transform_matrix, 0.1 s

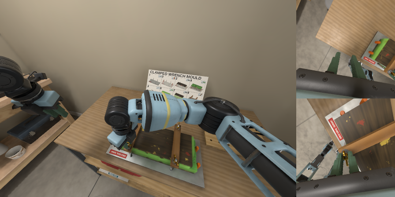R 357 91 152, 0 0 -100, 86 -51 0, 15. L 425 367 269, 21 0 -98, 1 -100 0, 30. Base. Head 0 40. Camera 154 0 582, 77 0 -64, 0 -100 0
right matrix: 0.514 0.858 -0.001 0.357 0.858 -0.514 0.005 0.091 0.004 -0.003 -1.000 0.152; gripper: 0.015
left matrix: 0.977 0.006 0.213 0.425 0.005 -1.000 0.004 0.367 0.213 -0.003 -0.977 0.269; gripper: 0.030
base: 0.000 0.000 0.000
head: 0.002 0.699

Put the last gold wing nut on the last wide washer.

right matrix: 0.515 0.857 -0.001 0.357 0.857 -0.515 0.002 0.090 0.001 -0.002 -1.000 0.145; gripper: 0.000
